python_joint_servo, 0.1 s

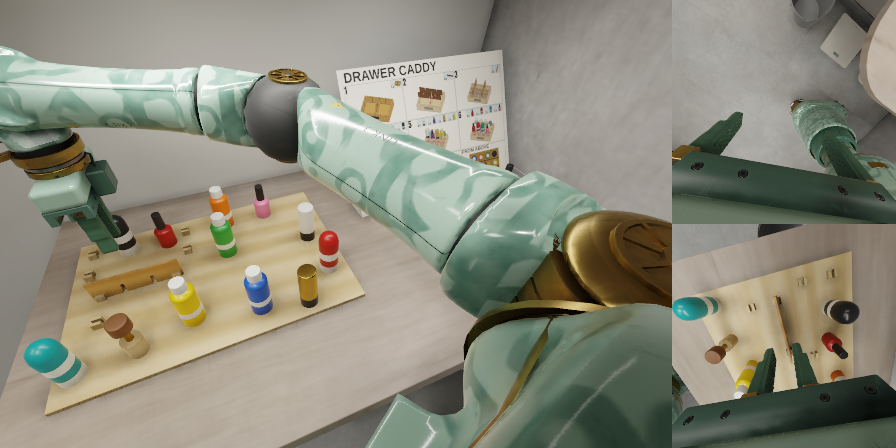R joints 106 14 -88 58 131 -117 21, 631 -117 958, -1 0 -100, 88 -47 -1, 24. L joints 147 76 -121 134 144 -113 83, 363 317 997, 0 1 -100, -18 -98 -1, 110. Torso joints 244. Base. Head -52 42. Camera 159 -66 1285, 46 -58 -67, -78 -62 0
right.servo_j([1.842, 0.253, -1.529, 1.004, 2.278, -2.042, 0.361])
right.gripper.move(0.024)
left.servo_j([2.571, 1.318, -2.110, 2.337, 2.507, -1.979, 1.443])
left.gripper.move(0.110)
torso.move(0.244)
base.move(0.000, 0.000, 0.000)
head.move(-0.899, 0.733)

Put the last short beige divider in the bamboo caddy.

right.servo_j([1.832, 0.254, -1.528, 1.007, 2.264, -2.030, 0.355])
